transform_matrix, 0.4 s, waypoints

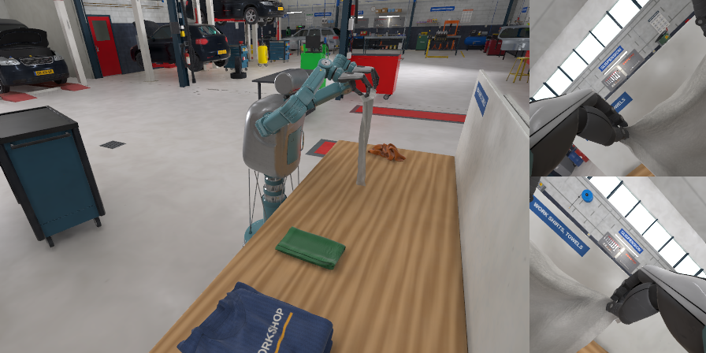R 538 -146 1332, 53 0 -85, 85 0 53, 0, tips 20 42 123, 20 58 126, 5 53 123. L 537 86 1331, 53 0 -85, -85 0 -53, 0, tips 15 -38 125, 22 -53 126, 4 -51 125. Base. Camera 780 -1560 1623, -43 78 -45, 88 47 -3
right matrix: -0.003 0.850 0.527 0.538 1.000 0.004 0.000 -0.146 -0.002 0.527 -0.850 1.332; gripper: 0.000; thumb: 0.020 0.042 0.123; index: 0.020 0.058 0.126; middle: 0.005 0.053 0.123
left matrix: 0.001 -0.847 0.531 0.537 -1.000 0.001 0.004 0.086 -0.004 -0.531 -0.847 1.331; gripper: 0.000; thumb: 0.015 -0.038 0.125; index: 0.022 -0.053 0.126; middle: 0.004 -0.051 0.125
base: 0.000 0.000 0.000

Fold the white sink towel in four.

right matrix: -0.003 0.849 0.528 0.537 1.000 0.003 0.000 -0.146 -0.001 0.528 -0.849 1.332; thumb: 0.020 0.072 0.105; index: 0.019 0.032 0.113; middle: 0.005 0.045 0.119
left matrix: 0.002 -0.847 0.532 0.537 -1.000 0.001 0.005 0.086 -0.005 -0.532 -0.847 1.331; thumb: 0.020 -0.078 0.102; index: 0.018 -0.024 0.111; middle: 0.005 -0.037 0.117
base: -0.050 -0.116 0.000
